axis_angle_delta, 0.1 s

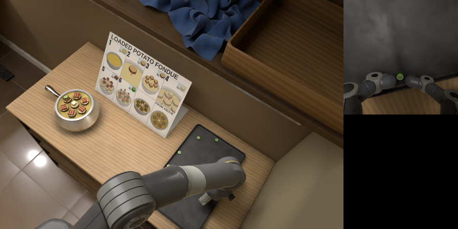R 661 -80 817, 5 0 -100, 100 -1 5, 15, tips 0 -20 158, 30 125 157, 0 18 160, -30 122 159. Base. Camera 285 -141 1923, 36 35 -87, 79 -61 8

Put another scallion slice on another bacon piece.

position: 0.0 0.0 -0.2; rotation: 0.19 -0.96 0.19 0.1; gripper: 1.5; thumb: 0.0 0.0 0.0; index: 0.0 0.0 0.0; middle: 0.0 0.0 0.0; ring: 0.0 0.3 -0.3
base: 0.0 0.0 0.0
